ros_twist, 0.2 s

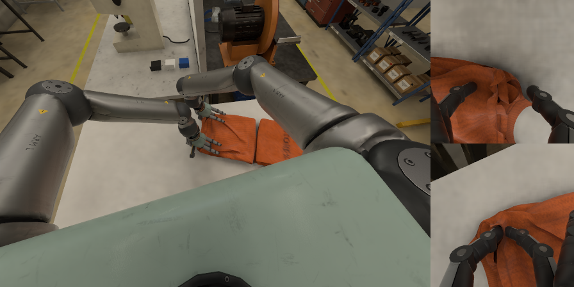R 635 -135 33, 21 -34 -92, -53 -83 19, 0, tips 0 -7 146, 23 92 138, 0 10 148, -23 94 136. L 455 -38 29, 5 -14 -99, 48 87 -10, 69, tips 0 44 145, 23 -101 131, 0 -43 147, -23 -103 129. Base. Camera 116 -18 736, 42 -13 -90, -29 -96 0

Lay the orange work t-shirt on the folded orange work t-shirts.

right_twist: {linear: {x: -0.005, y: -0.005, z: 0.025}, angular: {x: 0.00, y: 0.00, z: 0.00}}
right_gripper: {position: 0.000}
right_thumb: {thumb_x: 0.000, thumb_y: 0.000, thumb_z: 0.000}
right_index: {index_x: 0.000, index_y: -0.005, index_z: 0.002}
right_middle: {middle_x: 0.000, middle_y: 0.000, middle_z: 0.000}
right_ring: {ring_x: 0.000, ring_y: -0.021, ring_z: 0.009}
left_twist: {linear: {x: 0.000, y: 0.000, z: 0.000}, angular: {x: 0.00, y: 0.00, z: 0.00}}
left_gripper: {position: 0.070}
left_thumb: {thumb_x: 0.000, thumb_y: 0.000, thumb_z: 0.000}
left_index: {index_x: 0.000, index_y: 0.000, index_z: 0.000}
left_middle: {middle_x: 0.000, middle_y: 0.000, middle_z: 0.000}
left_ring: {ring_x: 0.000, ring_y: 0.000, ring_z: 0.000}
cmd_vel: {linear: {x: 0.000, y: 0.000}, angular: {z: 0.00}}
